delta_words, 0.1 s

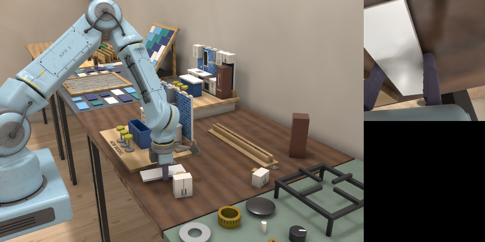R -63 553 909, 0 100 0, 30 0 -95, 53. Base. Camera 568, -1 38 92, 100 2 0

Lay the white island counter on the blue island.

R up 19 away 1 close 7 B500500500
